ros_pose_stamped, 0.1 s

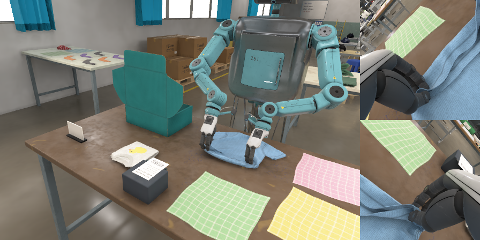R 574 -55 847, 0 0 -100, 100 9 0, 0, tips 17 42 123, 22 57 125, 3 53 124. L 520 122 819, 5 0 -100, -100 -6 -5, 0, tips 16 -43 121, 21 -56 124, 4 -57 124. Base. Camera 1418 345 1395, -76 -50 -42, -56 83 3
right_pose: {position: {x: 0.5740, y: -0.0551, z: 0.8473}, orientation: {x: -0.674, y: -0.739, z: 0.001, w: 0.000}}
right_gripper: {position: 0.0000}
right_thumb: {thumb_x: 0.0172, thumb_y: 0.0416, thumb_z: 0.1231}
right_index: {index_x: 0.0219, index_y: 0.0569, index_z: 0.1255}
right_middle: {middle_x: 0.0033, middle_y: 0.0533, middle_z: 0.1242}
left_pose: {position: {x: 0.5197, y: 0.1221, z: 0.8193}, orientation: {x: -0.727, y: 0.687, z: -0.018, w: 0.019}}
left_gripper: {position: 0.0000}
left_thumb: {thumb_x: 0.0161, thumb_y: -0.0425, thumb_z: 0.1214}
left_index: {index_x: 0.0214, index_y: -0.0561, index_z: 0.1237}
left_middle: {middle_x: 0.0043, middle_y: -0.0571, middle_z: 0.1235}
base: {forward: 0.0000, left: 0.0000, turn_left: 0.000}

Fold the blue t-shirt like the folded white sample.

right_thumb: {thumb_x: 0.0202, thumb_y: 0.0756, thumb_z: 0.1039}
right_index: {index_x: 0.0196, index_y: 0.0317, index_z: 0.1130}
right_middle: {middle_x: 0.0052, middle_y: 0.0426, middle_z: 0.1181}
left_pose: {position: {x: 0.5196, y: 0.1222, z: 0.8192}, orientation: {x: -0.727, y: 0.687, z: -0.018, w: 0.019}}
left_gripper: {position: 0.0005}
left_thumb: {thumb_x: 0.0168, thumb_y: -0.0495, thumb_z: 0.1195}
left_index: {index_x: 0.0209, index_y: -0.0491, index_z: 0.1218}
left_middle: {middle_x: 0.0043, middle_y: -0.0560, middle_z: 0.1233}
base: {forward: 0.0000, left: -0.0002, turn_left: 0.000}
